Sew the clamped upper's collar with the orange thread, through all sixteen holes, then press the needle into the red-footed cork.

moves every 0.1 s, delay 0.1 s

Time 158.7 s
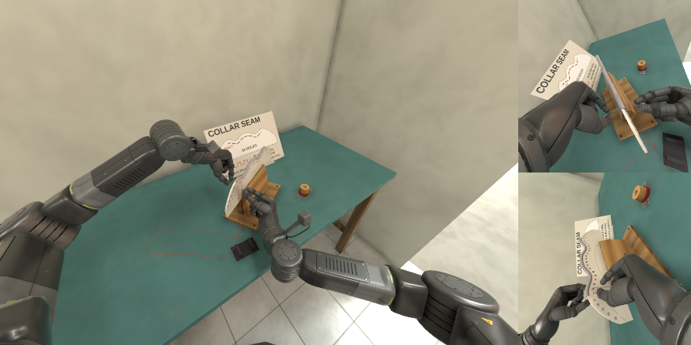C540 R491599350426471561541553575000t515535624i516558625m506543574r490540566l479539560e586600276 L475595360517598494457502410000t515464624i516442625m506456573r490460565l478460558e393575301 E514535

R500499498 L511497494503500506500
L506497496502500504500
hold
hold
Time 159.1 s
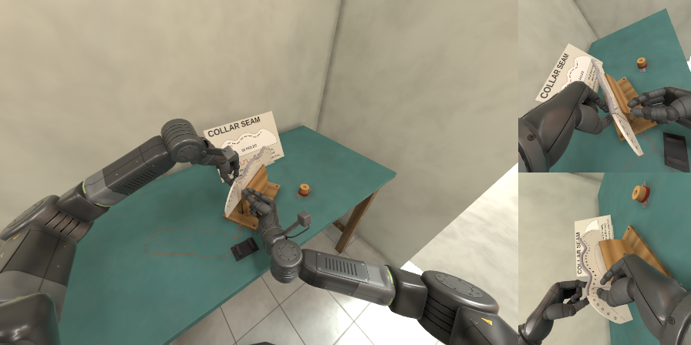C540 R491599349426471561541553575000t515535624i516558625m506543574r490540566l479539560e586600276 L478594358509600498457502410000t515464624i516442625m506456574r490460566l478461559e397574305 E514535

hold
hold
hold
hold
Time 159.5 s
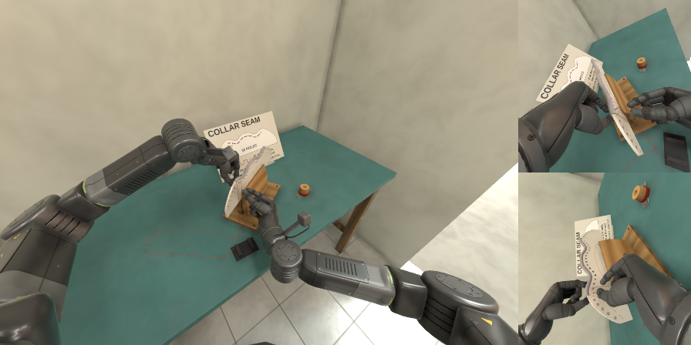C540 R491599349426471561541553575000t515535624i516558625m506543574r490540566l479539560e586600276 L479594358509600498457502410000t515464624i516442625m506456574r490460566l478461559e397574305 E514535

hold
hold
hold
hold
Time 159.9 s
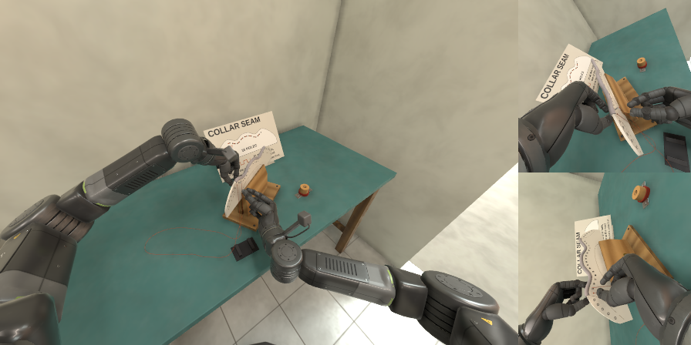C540 R491599349426471561541553575000t515535624i516558625m506543574r490540566l479539560e586600276 L478594358509600498457502410000t515464624i516442625m506456574r490460566l478461559e397574305 E514535

L501500498t500498500i500501500
Lt500496500i500504500
hold
Lt500497500i501504500
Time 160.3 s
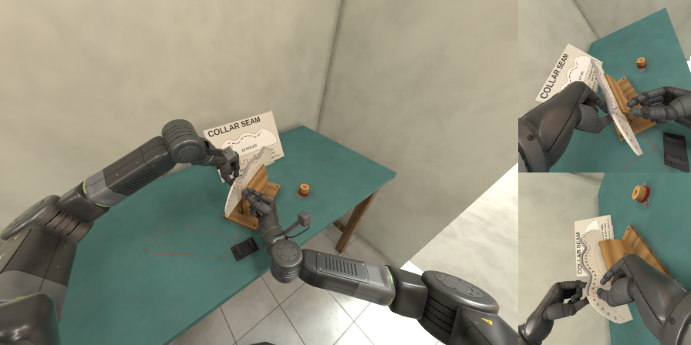C540 R491599349426471561541553575000t515535624i516558625m506543574r490540566l479539560e586600276 L479595358509600498457502410000t515462624i516444625m506456574r490460566l478461559e397574305 E514535

Lt500497500i501504500
Lt500498500i500502500
Li500502499m500500499r500500499
Lm500500498r500500498l501500499
Lt500496499i500504499m500500497r500500497l501500498
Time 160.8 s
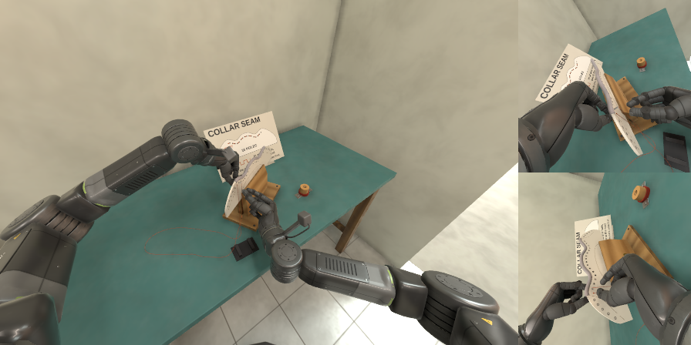C540 R491599349426471561541553575000t515535624i516558625m506543574r490540566l479539560e586600276 L479594358509600498457502410000t515461625i516446626m506456574r490460566l478461559e397574305 E514535

Lr500499498
hold
hold
L499499500
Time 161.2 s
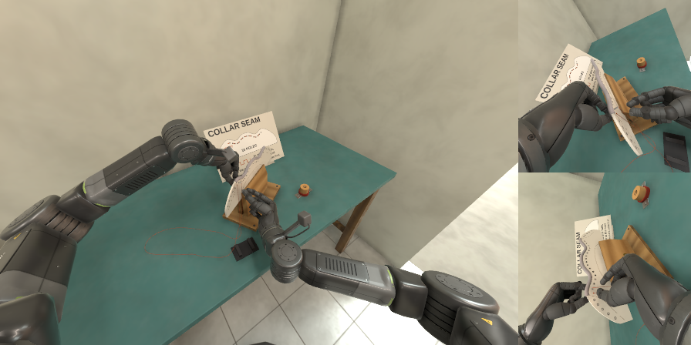C540 R491599349426471561541553575000t515535624i516558625m506543574r490540566l479539560e586600276 L479594358509600498457502410000t515460624i516447626m506456571r490459563l479460557e397574305 E514535

L497500501
L494500502
R502498499 L492501503
R506497500502500501500 L490501504
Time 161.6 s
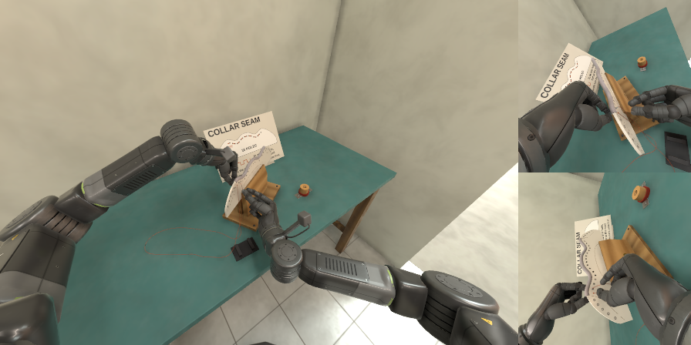C540 R491599349426471561541553575000t515535624i516558625m506543574r490540566l479539560e586600276 L477595359509600498457502410000t515460624i516447626m506456571r490459563l479460557e396574304 E514535

R511496501506501501500 L487501505
R510495507511502502500 L481500507
R506493513516503504500 L474499508499500500500
R503494514518501505500e487511497 L461498502497499502500
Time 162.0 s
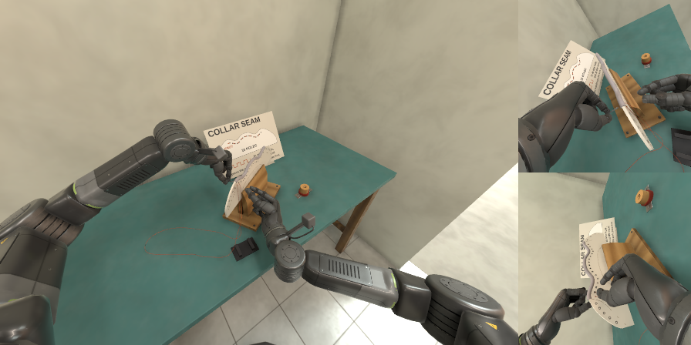C540 R494597351427466560541547578000t515535624i516558625m506543574r490540566l479539560e587601274 L472596361509600498457502410000t515460624i516447626m506456571r490459563l479460557e393574302 E514535

R502496510518497506500e491508498 L451498494495499505500
R504499504515491506500 L444497487494499506500
R505500499511486506500 L444497485494499507500
R507500497506483504500 L443496485494498507500
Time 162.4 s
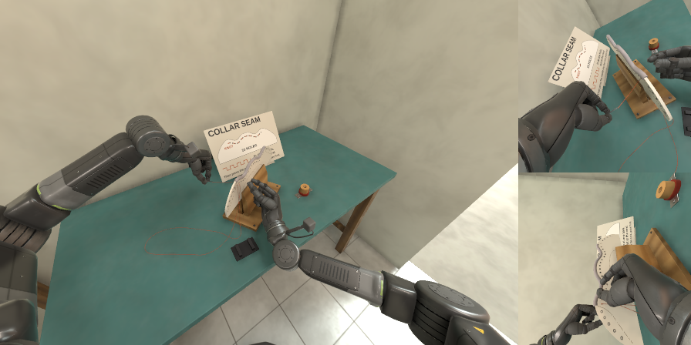C540 R495595355429447547535531588000t515535624i516558625m506543574r490540566l479539560e584604273 L454595360504600493458495410000t515460624i516447626m506456571r490459563l479460557e384569293 E514535

R507500496501481501500 L444496486493498507500
R506500496498481498500 L443496486493498507500
R506499497495482496500 L442495485492498508500
R504498499494484493500e520468510 L443495483493498508500
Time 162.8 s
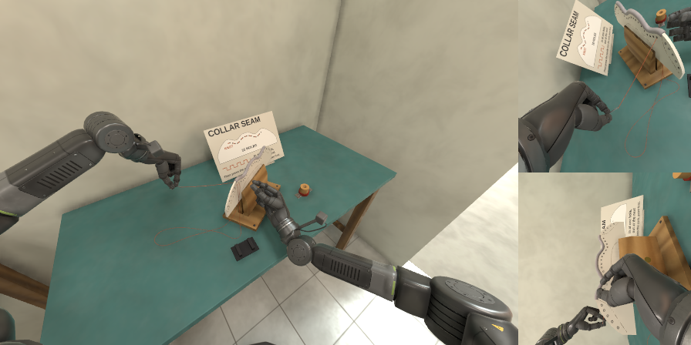C540 R496596353421444526511528595000t515535624i516558625m506543574r490540566l479539560e591599274 L430594354495599484461483409000t515460624i516447626m506456571r490459563l479460557e375561281 E514535

R503497500493486489500 L444494482493497507500
R502496501494488486500 L444493482493497507500
R501496501495490484500 L444493481493498507500
R500495502497491483500 L445493479493499507500
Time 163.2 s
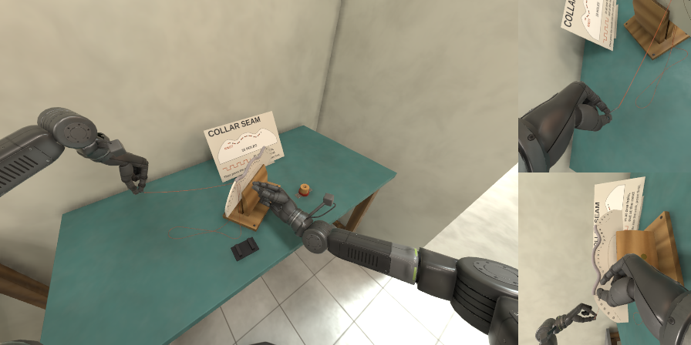C540 R497596353411457514497536593000t515535624i516558625m506543574r490540566l479539560e598587278 L407592348486596474467471410000t515460624i516447626m506456571r490459563l479460557e370553271 E514535

R500495502498493481500 L444492478494499507500
R499495502499494481500 L446490477494499507500
R499495501500494481500 L446490476494499508500e497486481
R500495501501495481500 L447490475494499508500e497490479
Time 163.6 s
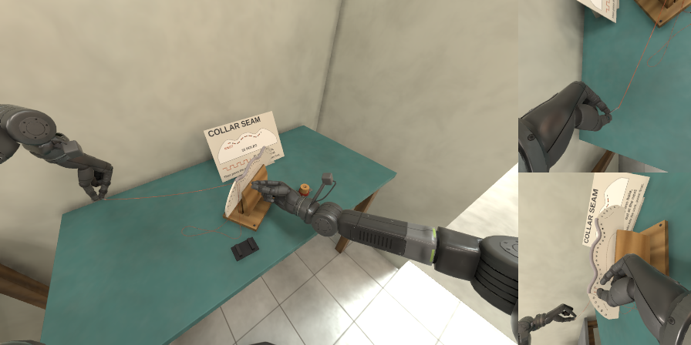C540 R496596354402481505497541591000t515535624i516558625m506543574r490540566l479539560e602575281 L384590339478591465471460413000t515460624i516447626m506456571r490459563l479460557e368546261 E514535

R500495500501495481500e501482503 L449490474495499507500e498489481
R500495500500496481500e500488502 L449489472495499507500
R500496499500496481500e498489504 L450489470494500507500
R502495501501497480500 L450488469494500507500
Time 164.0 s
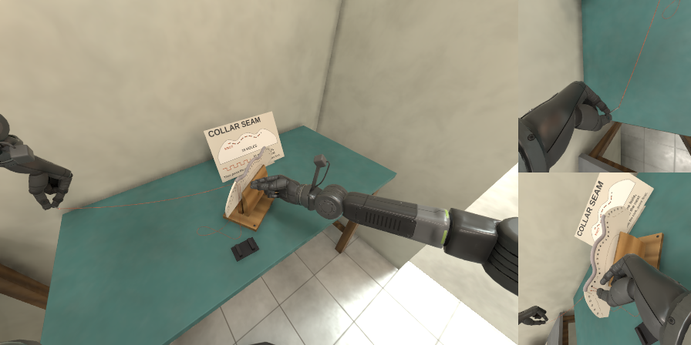C540 R496596354400507498501540591000t515535624i516558625m506543574r490540566l479539560e602566283 L363586329470586458477451416000t515460624i516447626m506456571r490459563l479460557e367541253 E514535

R502496499501497480500 L451488468495500507500
R502496498500497480500 L452487467495500507500
R502496497499498481500 L453487466496500507500
R503496498499499481500 L454487465496500506500
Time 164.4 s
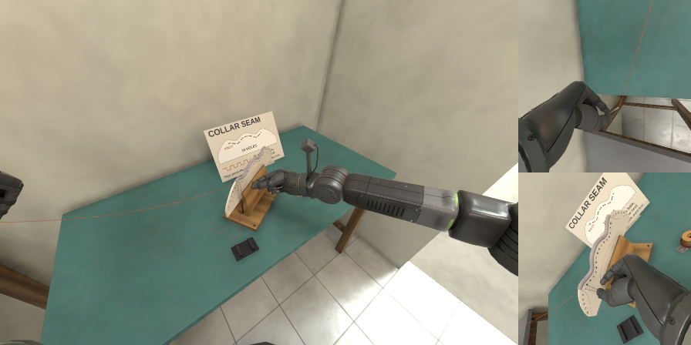C540 R497595354406534495509538592000t515535624i516558625m506543574r490540566l479539560e601558285 L342581316462579452481443420000t515460624i516447626m506456571r490459563l479460557e368535246 E514535

R503496498499500480500 L455486463496500506500
R502496498499502480500 L456486462495500507500
R501496498499504481500e482469507 L457486461496501507500
R499497499498507483500e478472508 L458485460496501507500t502497499m500500499r500500499l500500499
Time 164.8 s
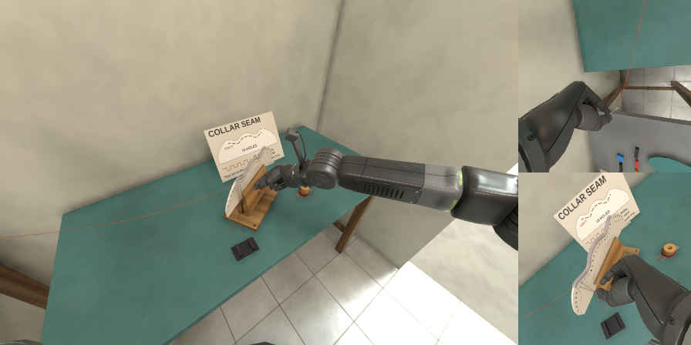C540 R498595353419558494519536591000t515535624i516558625m506543574r490540566l479539560e597547288 L324576302456573448487437424000t515460624i516447626m506456571r490459563l479460557e369531239 E514535

R497497500498509486500 L460484458497500507500
R496498500499510490500 L462485458497500507500
R497499500500508493500 L463485456497500507500
R498500500500505496500 L465484455496500508500
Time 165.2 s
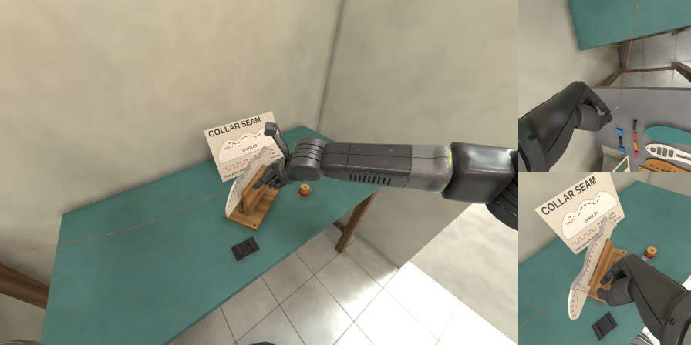C540 R498595353431573501536533587000t515535624i516558625m506543574r490540566l479539560e589537290 L307571285449566445492432427000t516460624i516447626m506456570r490459562l479460556e370528233 E514535

L466483454496500509500
L468484453497500509500
L470484452497500509500
R501499500 L471484450497499510500
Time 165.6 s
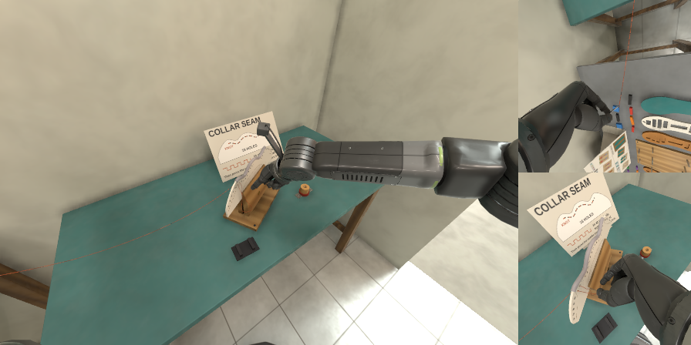C540 R497595354434575504541531586000t515535624i516558625m506543574r490540566l479539560e586536291 L292565267443557442500429430000t516460624i516447626m506456570r490459562l479460556e372527226 E514535

L473483450497499511500t500497499
L475483449496498512500
L478483449496498512500
L480483448496498512500
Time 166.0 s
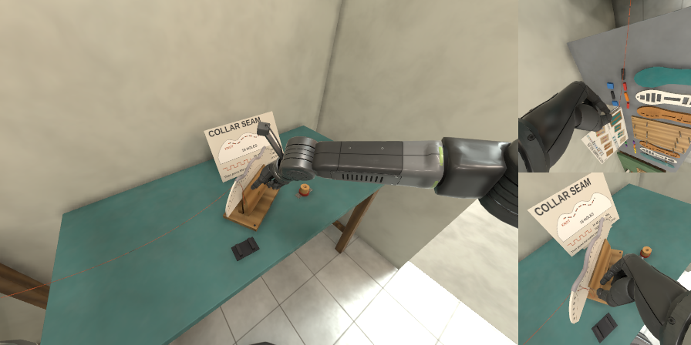C540 R497595354434575504541531586000t515535624i516558625m506543574r490540566l479539560e586536291 L281558246436546438512426433000t516460624i516447626m506456570r490459562l479460556e375526219 E514535

L481482447497498513500
L483482446497498514500
L486481445498497514500
L489481445498497514500
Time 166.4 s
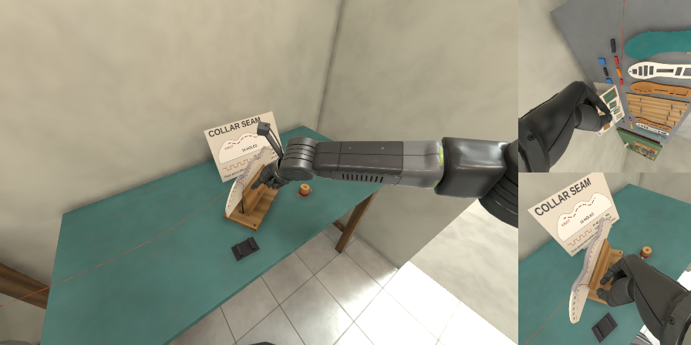C540 R497595354434575504541531586000t515535624i516558625m506543574r490540566l479539560e586536291 L272551225432532434527427437000t516460624i516447626m506456570r490459562l479460556e378527210 E514535

L492481445498497515500
L494482445498497516500
L497482445499496516500
L499483449500497515500e507533477
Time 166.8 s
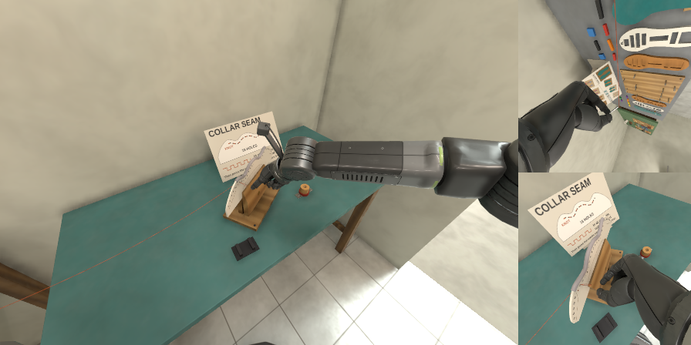C540 R497595354434575504541531586000t515535624i516558625m506543574r490540566l479539560e586536292 L268544202430516431544432440000t516460624i516447626m506456570r490459562l479460556e383529200 E514535

L502484453500497514500e502552481
L504488459501497512500e497554489
L505490466500497510500e498539495
L504493480500498506500e498522500
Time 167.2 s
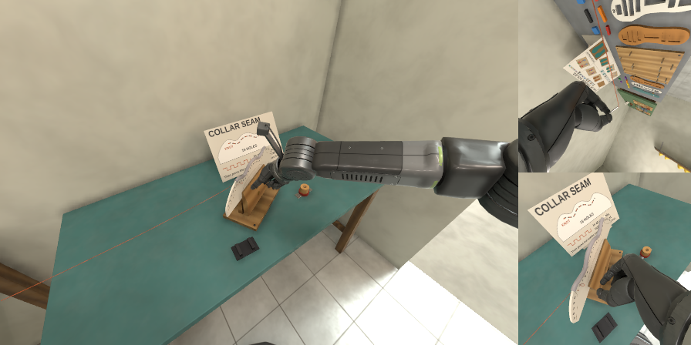C540 R497595354434575504541531586000t515535624i516558625m506543574r490540566l479539560e586536292 L268538183431503428558443442000t516460624i516447626m506456570r490459562l479460556e385544193 E514535

hold
L502497501
hold
hold
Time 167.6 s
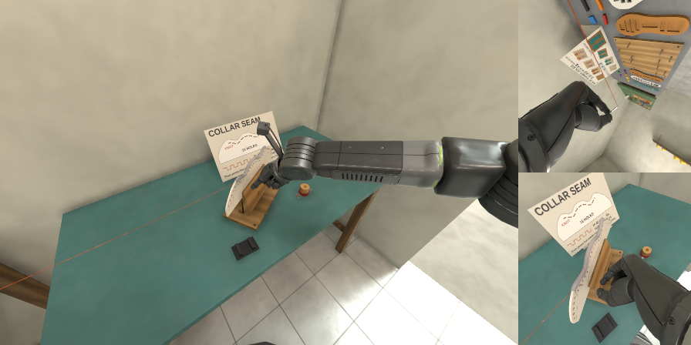C540 R497595354434575504541531586000t515535624i516558625m506543574r490540566l479539560e586536292 L268536177432500426562446443000t516460624i516447626m506456570r490459562l479460556e385550192 E514535

hold
hold
R502500502 L502498502
R502501502 L502498503
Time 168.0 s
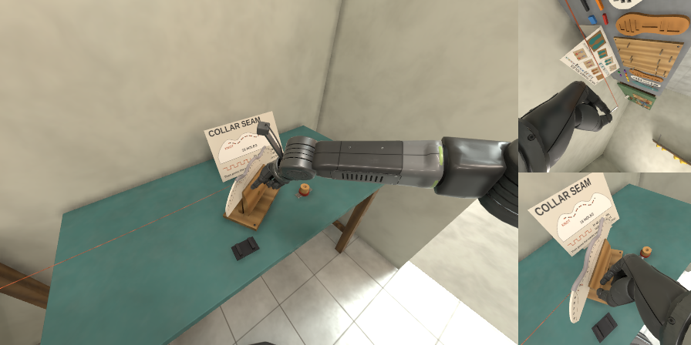C540 R497595354434575504541531586000t515535624i516558625m506543574r490540566l479539560e586536292 L268536177432500426562446443000t516460624i516447626m506456570r490459562l479460556e385550192 E514535

Lt499497499i501504499
hold
hold
hold
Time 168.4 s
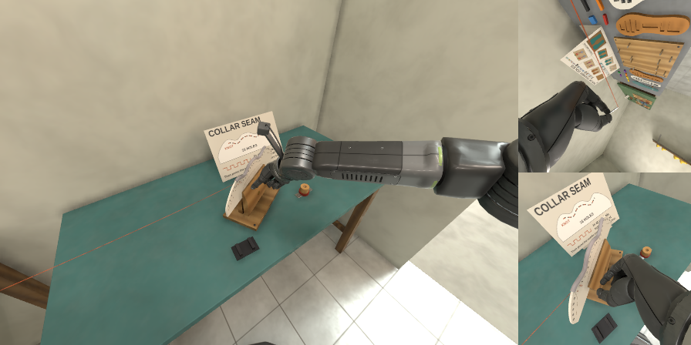C540 R497595354434575504541531586000t515535624i516558625m506543574r490540566l479539560e586536292 L268536177432500426562446443000t515461624i517447626m506456570r490459562l479460556e385550192 E514535

hold
hold
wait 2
L496496497e493501508
L491495492e489500514
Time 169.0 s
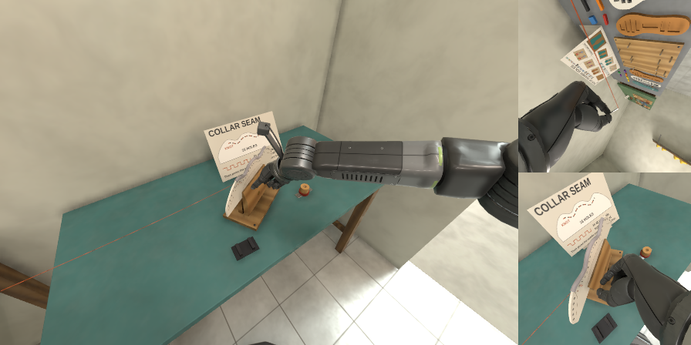C540 R497595354434575504541531586000t515535624i516558625m506543574r490540566l479539560e586536292 L268536177432500426562446443000t515461624i517447626m506456570r490459562l479460556e385550192 E514535

L488495491e487497518
L490495492e489496516
L494495495t501497499i500503499e492496512
L498497497e494499508
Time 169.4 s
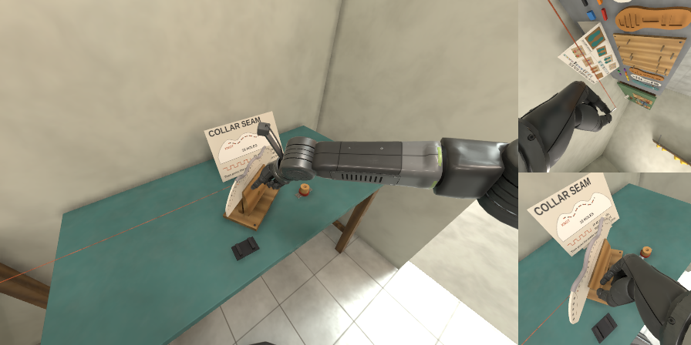C540 R497595354434575504541531586000t515535624i516558625m506543574r490540566l479539560e586536292 L264535174432500426562446443000t515461624i517447626m506456570r490459562l479460556e381549198 E514535

L500498498
hold
hold
hold
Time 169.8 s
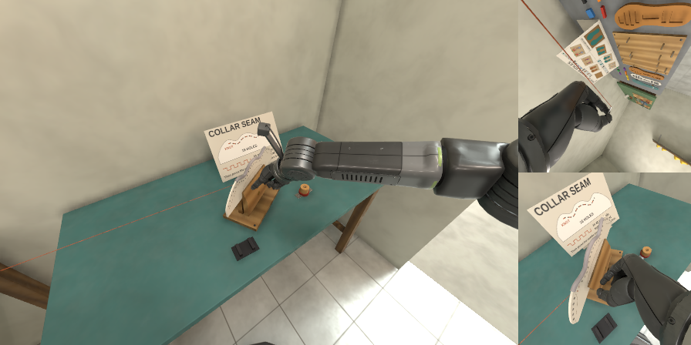C540 R497595354434575504541531586000t515535624i516558625m506543574r490540566l479539560e586536292 L263535173432500426562446443000t515461624i516447626m506456570r490459562l479460556e380549199 E514535

hold
hold
hold
hold
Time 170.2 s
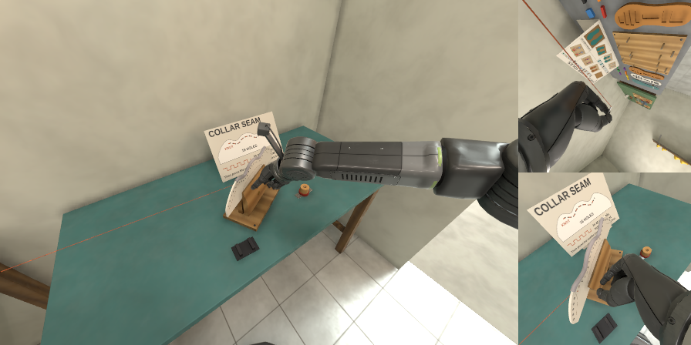C540 R497595354434575504541531586000t515535624i516558625m506543574r490540566l479539560e586536292 L263535173432500426562446443000t515461624i516447626m506456570r490459562l479460556e380549199 E514535

hold
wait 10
L500498500
L499497499
hold
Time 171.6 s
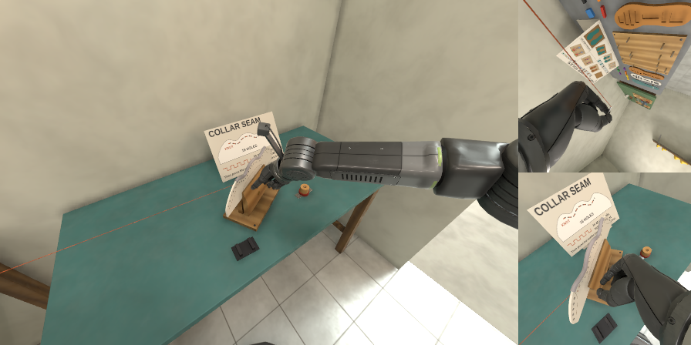C540 R497595354434575504541531586000t515535624i516558625m506543574r490540566l479539560e586536292 L263535173432500426562446443000t515461624i516447626m506456570r490459562l479460556e379549200 E514535

L501497502
L502495513503501499500
L502491526506504497500
L504487542509506496500
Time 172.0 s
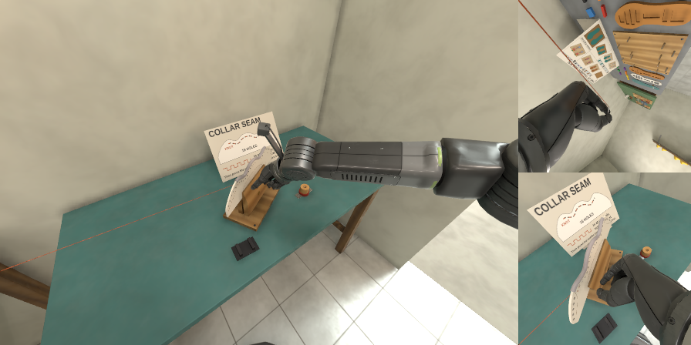C540 R497595354434575504541531586000t515535624i516558625m506543574r490540566l479539560e586536292 L262534174432501427561446442000t515461624i516447626m506456570r490459562l479460556e379548201 E514535

L507484553511508495500
L511481565512510493500
L515479572513512492500
L519480575513513492500
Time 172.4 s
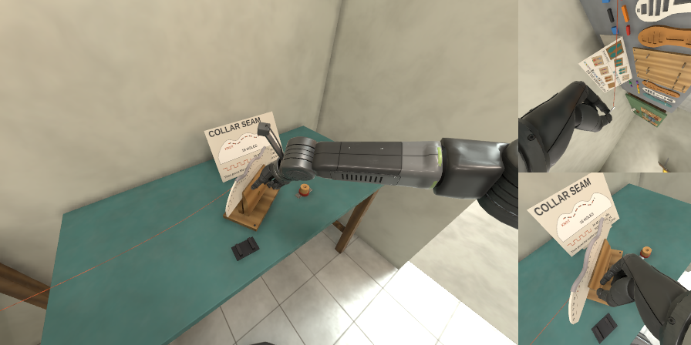C540 R497595354434575504541531586000t515535624i516558625m506543574r490540566l479539560e586536292 L264529194425516435551451429000t515461624i516447626m506456570r490459562l479460556e377544204 E514535

L523481574512513492500
L527482574511513491500
L530483572510513491500
L533485571509512491500
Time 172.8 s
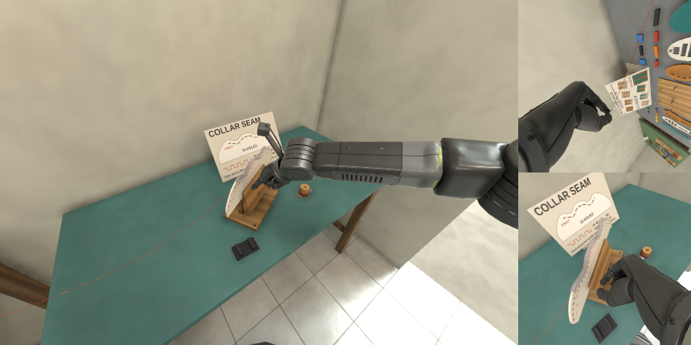C540 R497595354434575504541531586000t515535624i516558625m506543574r490540566l479539560e586536292 L271523224418534454531459414000t515461624i516447626m506456570r490459562l479460556e375540210 E514535

L536488570509512491500
L539491569508511491500
L541494568507511491500e494496518
L543498568506510490500
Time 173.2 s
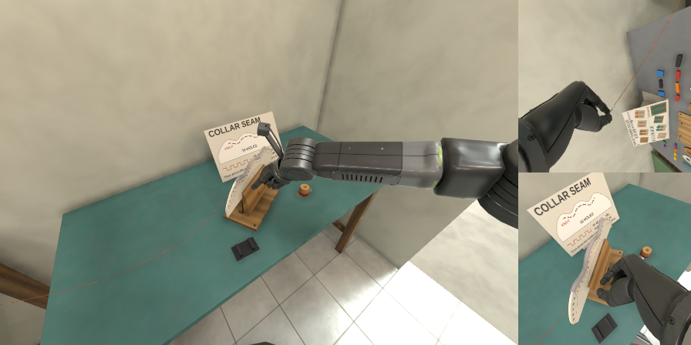C540 R497595354434575504541531586000t515535624i516558625m506543574r490540566l479539560e586536292 L285519252417549472512468406000t515461624i516447626m506456570r490459562l479460556e372538216 E514535

L544502566505509489500
L546505565505508489500
L548509563504507489500
L549512560503506489500
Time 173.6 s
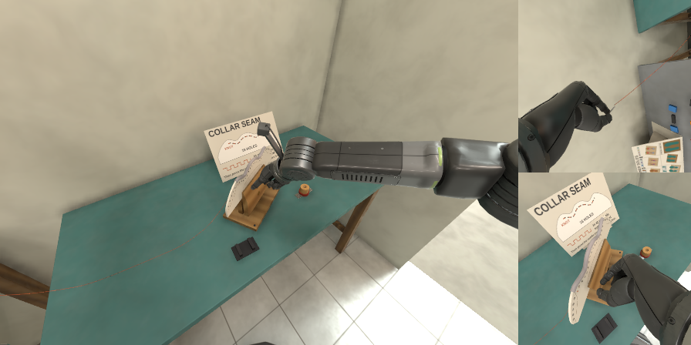C540 R497595354434575504541531586000t515535624i516558625m506543574r490540566l479539560e586536292 L302520279423562487496474404000t515461624i516447626m506456570r490459562l479460556e370537225 E514535

L550515559503506488500
L552517557503505487500
L554520556502504487500
L554522553501503487500
